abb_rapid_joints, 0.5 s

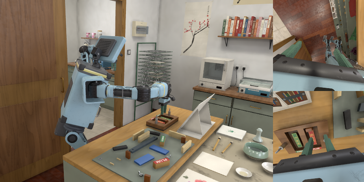R joints 111 36 -92 77 92 -89 93, 588 -244 141, -1 0 -100, -79 -61 1, 36. L joints 28 124 20 117 134 -97 33, 312 377 398, -1 0 -100, 0 -100 0, 110. Torso joints 463. Base. Camera -157 -1700 742, 32 91 -26, 95 -32 4
T_ROB_R: MoveAbsJ [110.8,36.3,-92.2,76.8,91.5,-88.8,92.9], vmax, fine, tool0;
T_ROB_R: g_MoveTo 36.0;
T_ROB_L: MoveAbsJ [28.4,124.3,20.0,116.9,134.0,-97.3,33.4], vmax, fine, tool0;
T_ROB_L: g_MoveTo 110.0;
Set_torso [462.5];
Set_base [0.0,0.0,0.0];

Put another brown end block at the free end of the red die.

T_ROB_R: MoveAbsJ [110.8,36.4,-92.2,77.0,91.5,-88.9,93.0], vmax, fine, tool0;
T_ROB_L: MoveAbsJ [28.6,124.2,20.0,116.9,134.1,-97.5,33.4], vmax, fine, tool0;
Set_base [-32.5,-19.7,1.0];
